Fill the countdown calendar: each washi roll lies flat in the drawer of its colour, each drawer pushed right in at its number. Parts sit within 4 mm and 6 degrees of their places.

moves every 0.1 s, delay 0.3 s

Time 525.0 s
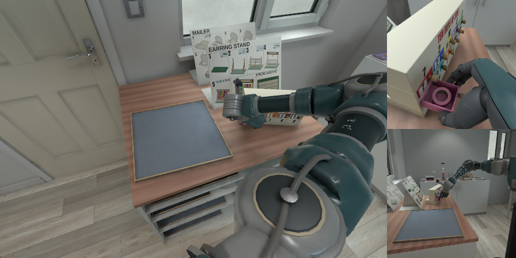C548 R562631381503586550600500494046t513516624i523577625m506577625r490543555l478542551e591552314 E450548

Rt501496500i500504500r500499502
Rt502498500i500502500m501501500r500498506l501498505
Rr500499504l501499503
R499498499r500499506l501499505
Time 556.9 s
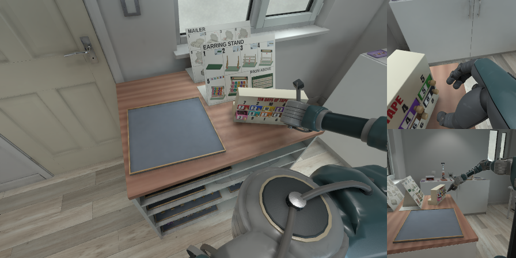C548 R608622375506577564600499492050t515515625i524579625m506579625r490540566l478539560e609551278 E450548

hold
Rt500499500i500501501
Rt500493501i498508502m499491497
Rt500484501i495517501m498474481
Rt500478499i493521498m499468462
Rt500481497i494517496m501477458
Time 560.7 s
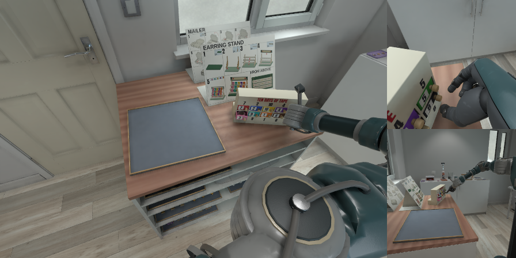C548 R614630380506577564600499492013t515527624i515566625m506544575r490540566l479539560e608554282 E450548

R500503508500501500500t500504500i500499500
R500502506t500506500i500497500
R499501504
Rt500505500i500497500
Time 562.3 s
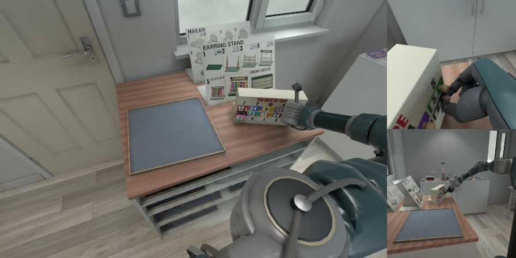C548 R614632385506577564600500491000t515534624i516555626m506544573r490541565l478539559e606555287 E450548

Rm500500497r500500497l500500498
Rm500500497r500500497l500500498
hold
Rm500500497r500501497l500501498
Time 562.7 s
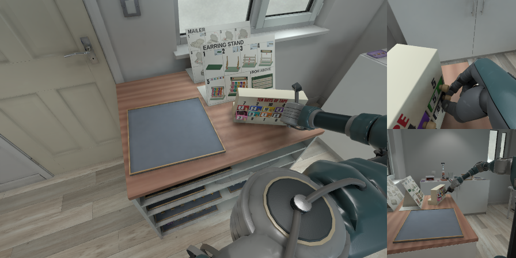C548 R614632385506577564600500491000t515535624i516555625m506544569r490540561l479540555e606555287 E450548

hold
Rm500500497l500501498
R498499498r499501499
R498499497
R498499496m500501499r499501499l500501499
R498499495e501504496
R498499494e501503497
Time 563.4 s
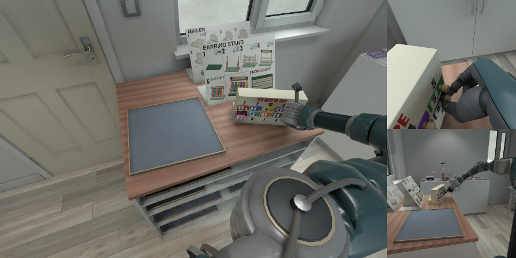C548 R614632384506577564600500491000t515535624i516555625m506544564r490541557l478541551e606555287 E450548

R498499493
R498499493
R498499494
R498499494
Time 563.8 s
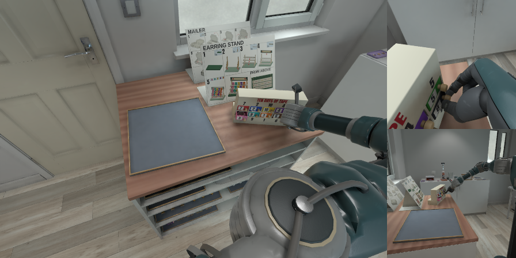C548 R614632383506577564600500491000t515535624i516555625m506545563r490542556l478542551e606556285 E450548

R499499493
R499499493
R499499493
R499499494
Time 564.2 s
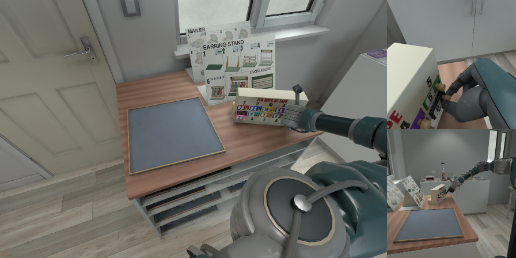C548 R614632381506577564600500491000t515535624i516555625m506545563r490542556l478542551e607555284 E450548

R499499495
R499499496
R499499496
hold
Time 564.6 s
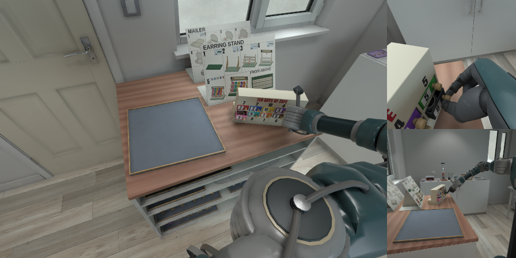C548 R613632380506577564600500491000t515535624i516555625m506545563r490542556l478542551e607555282 E450548

hold
hold
hold
R499499497
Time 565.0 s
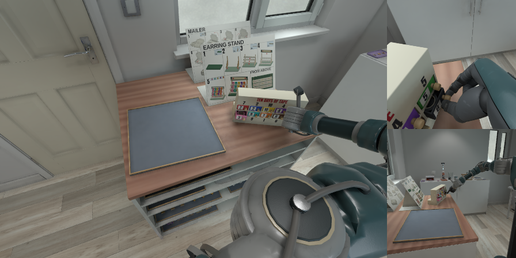C548 R613632379506577564600500491000t515535624i516555625m506545563r490542556l478542551e607555282 E450548

R498500496500501500500
R497500495
R497500495500502500500
R497500495
R497500496500501500500
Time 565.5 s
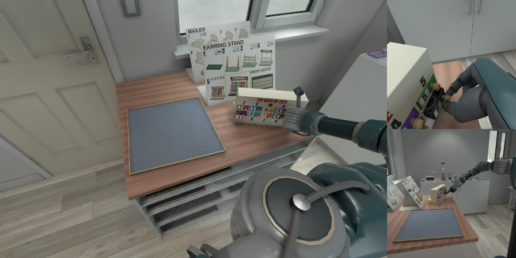C548 R613632378506577564600500490000t515535624i516555625m506545563r490542556l478542551e608554282 E450548

R497499496500501500500
hold
hold
hold
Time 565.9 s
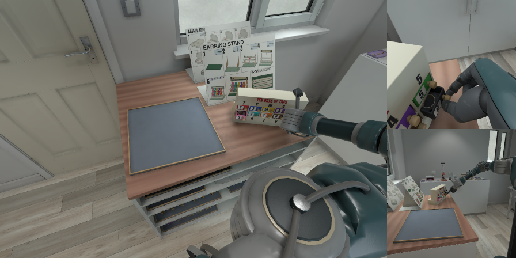C548 R613632377508577564599500488000t515535624i516555625m506545563r490542556l478542551e608555282 E450548

R499499498
hold
R498499496
R498500495e500504499
R498500494
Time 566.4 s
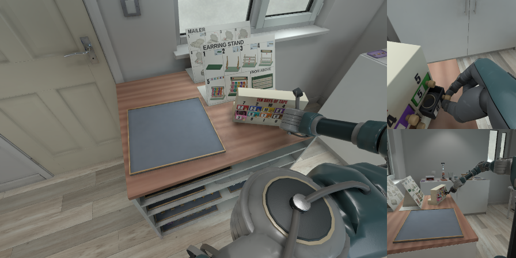C548 R612632376508577564599500487000t515535624i516555625m506545563r490542556l478542551e608554281 E450548

R498499494
R498499494
R498499494500501500500
R498499493
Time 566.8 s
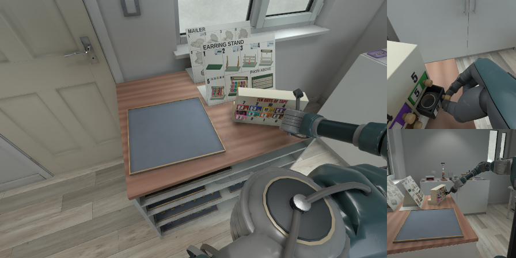C548 R612632375508577564599500487000t515535624i516555625m506545563r490542556l478542551e608555280 E450548

R498499493e500494502
R498500494e499491504
R498500495e499492504
R498499495e499496503
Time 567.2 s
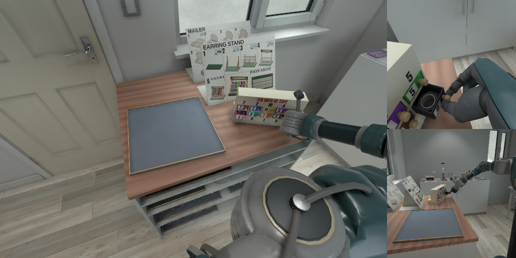C548 R612632372509577564599500487000t515535624i516555625m506545563r490542556l478542551e608554279 E450548

R498499495
hold
hold
hold
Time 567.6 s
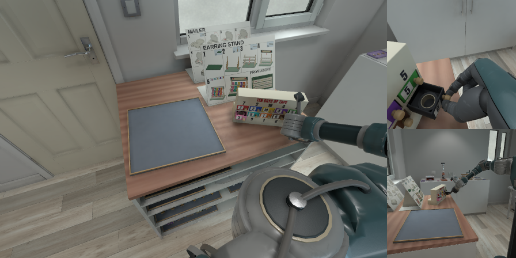C548 R612632370509577564599500487000t515535624i516555625m506545563r490542556l478542551e608552279 E450548

Rt501521492i504479491r500501500
Rt500507498i501493498
Rt500499500i500501500r500499500
Rt500499500r500499500
Rt500498500i500501500
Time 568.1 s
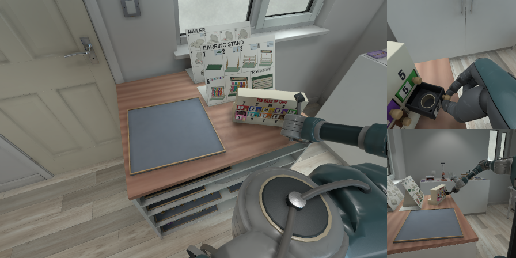C548 R611632370509577563599500487000t515535624i516555626m506545563r490543556l478542550e608551279 E450548

Rt500498500i500502500
Rt500495499i499506499m500500502r500500501l500499501
Rt500494500i499509499m500501504r500499504l500499503
Rt500496500i499507500m500499506r500499507l500499503
Rm500499503r500499506l501498505
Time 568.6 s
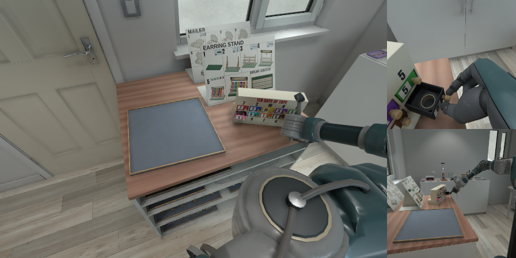C548 R612632370509577563599500487005t515532624i516558626m506545563r490542556l478542550e608551279 E450548

Rm500498505l501499503
Rr500500502
R498498499m500500505r500500502l500500502
R498496497m500500502r500500502
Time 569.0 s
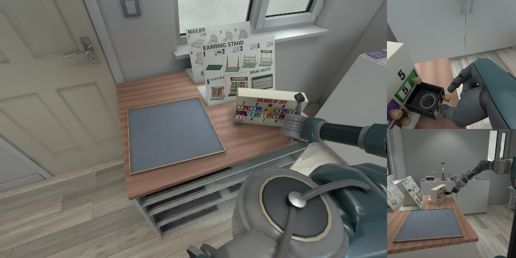C548 R612632370509577563599500487013t515527624i515566626m506544569r490540563l478540555e608551279 E450548

R497493494m500500502r500500502
R492486495m500500501l501500502
R486480499
R480478508
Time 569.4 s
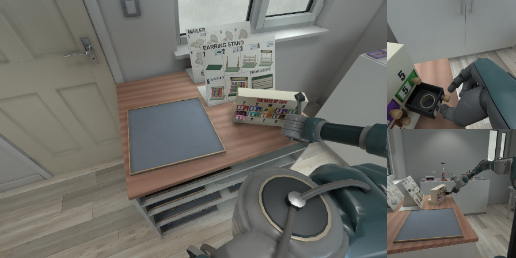C548 R611631369509577563599500487013t515527624i515567626m506543573r490540565l478539558e608551278 E450548

R478481517e497500515
R479488523e495506522
R483495524e494506524
R487499518e494504521
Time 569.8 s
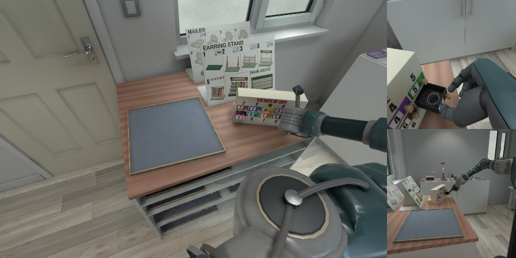C548 R606624370509577563599500487013t515527624i515567626m506543574r490540566l479539559e608548278 E450548

R491499511e496504513
R495499504
hold
hold
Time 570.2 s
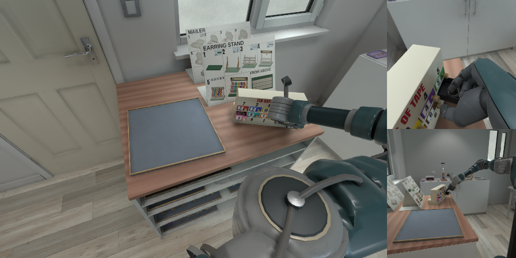C548 R599622379509577563599500487013t515527624i515567626m506543574r490540566l479539559e606550286 E450548

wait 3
R500500500
hold
R500500499
hold
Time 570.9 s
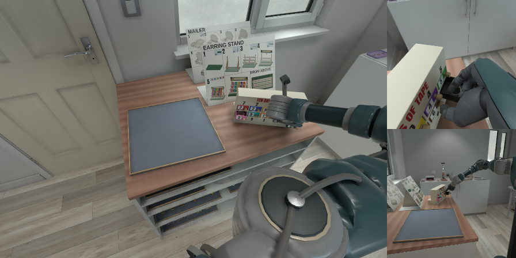C548 R599622380509577563599500487013t515527624i515567626m506543574r490540566l479539559e606551288 E450548

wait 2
R499500501
R499501503
R500502505
R500502506
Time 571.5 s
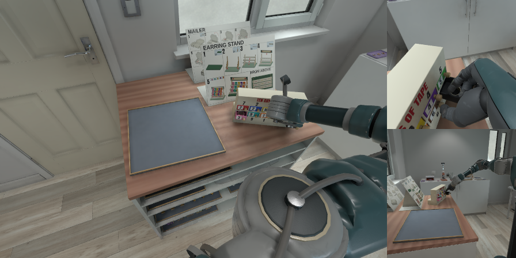C548 R599622379509577563599500487013t515527624i515567626m506543574r490540566l479539559e606550287 E450548

R500502507
R500502507t500502500i500496500
R500502506t500505500i501494500
R499501503i501494500
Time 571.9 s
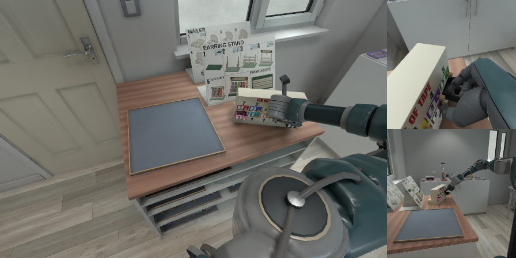C548 R599623381509577563599500487013t515527624i515567626m506543574r490540566l479539559e605551289 E450548

R499500501t500504500i501494500
Rt500504500i500494500
Rt500504500i500494500
Rt500504500i500498499
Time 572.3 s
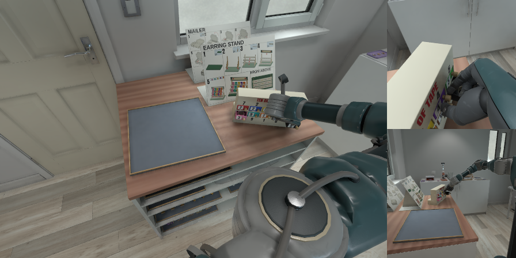C548 R600624384509577563599500487007t515531624i516561626m506543574r490540566l479539559e604551291 E450548

Rt500504499i501493498
Rt501514495i503483493m500500498r500500498l500500498
Rt502524490i505473488m500500497r500500497
Rt503527488i506471485m500500497r500500497l501500497
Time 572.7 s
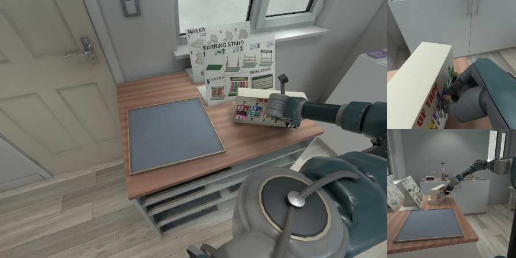C548 R600624384509577563599500487002t515534625i516558626m506543574r490540566l479539559e604551292 E450548

Ri506471486m500500497r500500497
Rm500500497r500500497l501501498
Rm500500497r500500497l500500498
Rm500500497r500500497l500500498
hold
R498498499m500500497r500501497l500501498
hold
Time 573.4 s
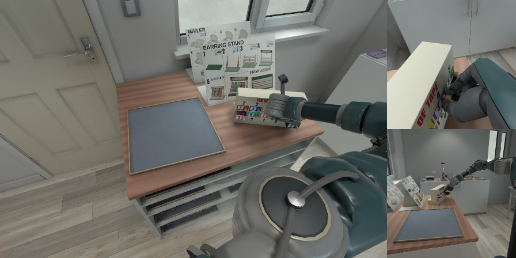C548 R600624384509577563599500486000t515536624i516556626m506543568r490540561l479540555e604551292 E450548

Rm500500497l500501498
hold
Rm500501498r500501499l500501499
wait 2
R498499497r499501499
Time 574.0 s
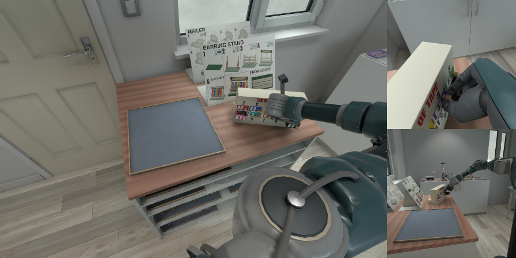C548 R600624384509577563599500486000t515536624i516556626m507544563r490541557l478542551e604551291 E450548

R498499496
R498499494
R498499493
R498499492
R498499493
R498500493
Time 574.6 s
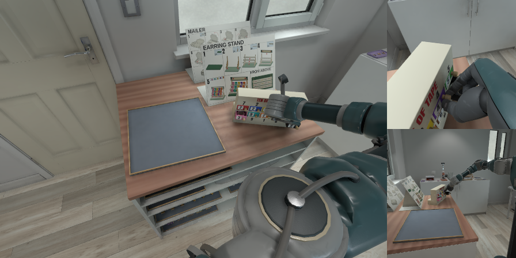C548 R599624383509577564599500487000t516536624i516556626m507545563r490542556l478542551e604551291 E450548

R498500493
R498500493
R499499493
R499499494
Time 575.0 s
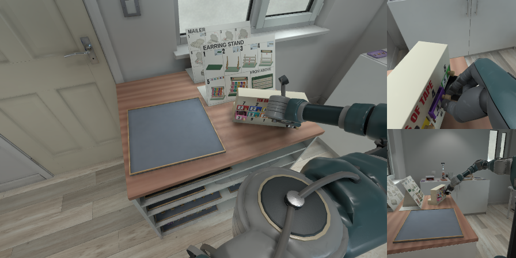C548 R599624381509577564599500487000t516536624i516556626m507545563r490542556l478542551e605551289 E450548

hold
hold
hold
hold
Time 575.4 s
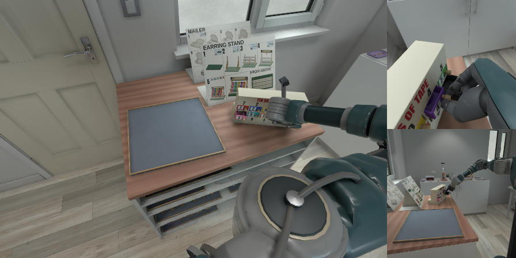C548 R599624380509577564599500487000t516536624i516555626m507545563r490542556l478542551e605550288 E450548

R499500497
R499500496
R499499495
R499499494
R499499493e501503497
hold
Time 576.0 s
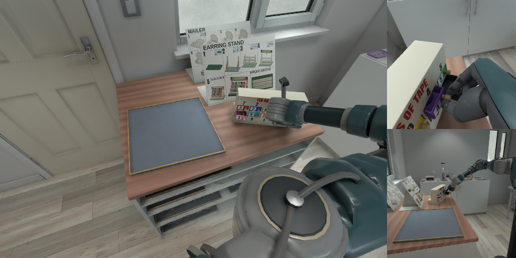C548 R599624379509577564599500487000t516536624i516555626m507545563r490542556l478542551e605550288 E450548

R499500495
hold
hold
R499499497
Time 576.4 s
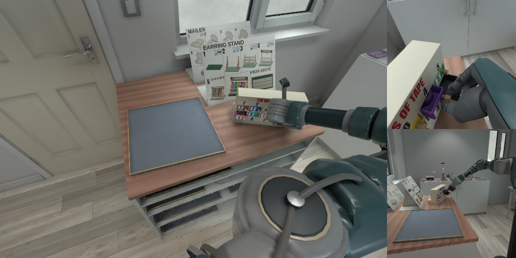C548 R599624378509577564599500487000t516535624i516555626m507545563r490542556l478542551e606551287 E450548

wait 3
R499499496
R499499495
R499499494
R499500493
R499500493t501526488r500501500
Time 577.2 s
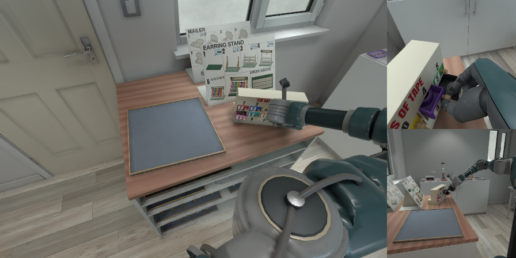C548 R598624377509577564599500487000t516535624i516555626m507545563r490542556l478542551e606550287 E450548

R499500493
R499499492
R499499492
R499499492
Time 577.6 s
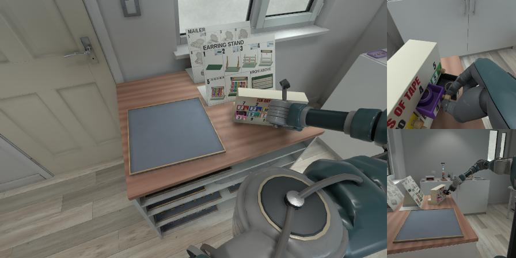C548 R598624376509577564599500487000t516535624i516555626m507545563r490543556l478542551e606550286 E450548

R499500493
R499500493
R499500493
R499500494
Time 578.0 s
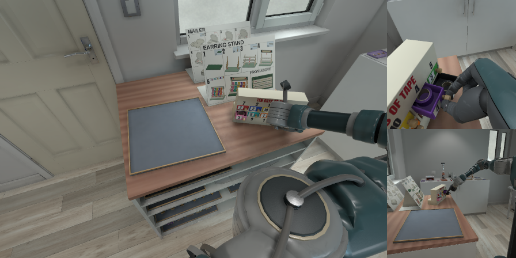C548 R598624374509577564599500487000t516535624i516555626m507545563r490543556l478542551e607550285 E450548

hold
hold
hold
R500500496
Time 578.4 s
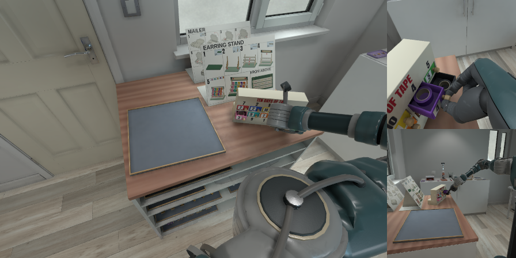C548 R598624373509577564599500487000t516535624i516555626m507545563r490543556l478542551e607549284 E450548

R500500495
hold
R499499495
hold
hold
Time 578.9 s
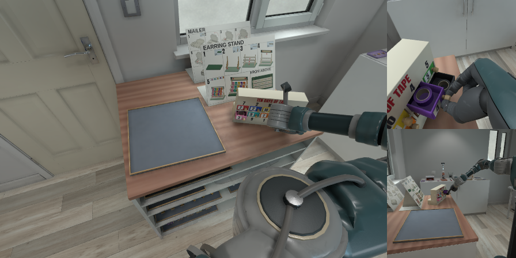C548 R598624372509577564599500487000t516535624i516555626m507545563r490543556l478542551e607549283 E450548

hold
Rt500514495i503485494
Rt500501500i500499500
Rt500499500i500501500
Rt500499500i499501500
Rt500499499i500502499
Rt500498499i500502499
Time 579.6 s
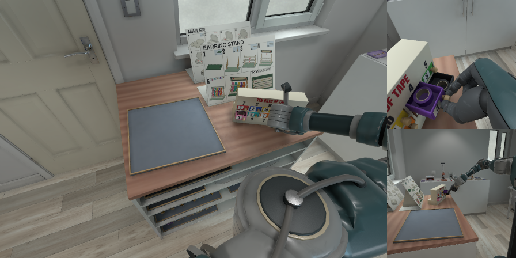C548 R598624371509577564599500487001t516534624i517556626m507545563r490543556l478542551e607549283 E450548

Rt499492500i499510500m500499504r500498503l501498502
Ri499509500r500497504l501498503
Rt499497501m500498505r500498507l501498506
Rt499501500m500500506
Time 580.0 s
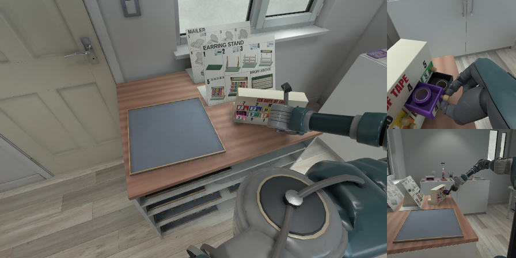C548 R598624371509577564599500487005t517531624i516558625m507545563r490543556l478542551e607549283 E450548

Rr500500504l500499503
Rm500501504r500500502l500500502
R499499498r500500502l500500502
R499497497m500500502
